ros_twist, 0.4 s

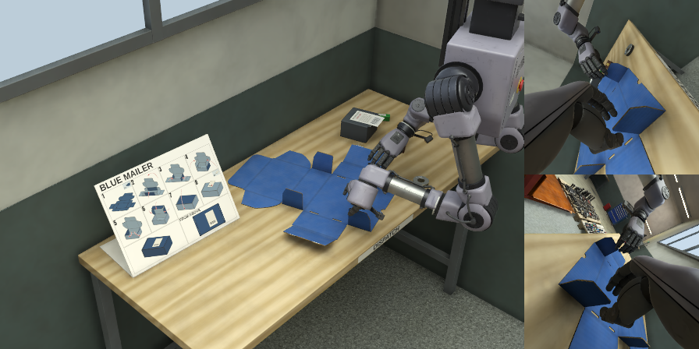R 302 -131 83, 41 15 -90, 2 98 18, 30, tips 15 25 124, 22 69 125, 5 70 125, -13 71 122, -33 72 109. L 301 125 82, 42 -15 -90, -2 98 -18, 31, tips 15 -24 124, 22 -69 125, 5 -72 125, -13 -70 121, -33 -70 110. Base. Camera -286 1792 1451, 39 -71 -58, -88 -48 -1

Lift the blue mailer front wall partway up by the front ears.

right_twist: {linear: {x: 0.001, y: -0.001, z: -0.007}, angular: {x: 0.00, y: -0.02, z: 0.00}}
right_gripper: {position: 0.030}
right_thumb: {thumb_x: 0.000, thumb_y: -0.013, thumb_z: 0.005}
right_index: {index_x: 0.000, index_y: 0.007, index_z: 0.003}
right_middle: {middle_x: 0.000, middle_y: 0.000, middle_z: 0.000}
right_ring: {ring_x: 0.000, ring_y: 0.000, ring_z: 0.000}
right_little: {little_x: -0.001, little_y: 0.000, little_z: 0.000}
left_twist: {linear: {x: 0.000, y: -0.001, z: -0.008}, angular: {x: 0.01, y: -0.02, z: -0.01}}
left_gripper: {position: 0.030}
left_thumb: {thumb_x: -0.001, thumb_y: 0.018, thumb_z: 0.003}
left_index: {index_x: -0.001, index_y: -0.009, index_z: 0.001}
left_middle: {middle_x: 0.000, middle_y: 0.001, middle_z: 0.001}
left_ring: {ring_x: 0.000, ring_y: 0.000, ring_z: 0.000}
left_little: {little_x: 0.000, little_y: 0.000, little_z: 0.000}
cmd_vel: {linear: {x: 0.000, y: 0.000}, angular: {z: 0.000}}
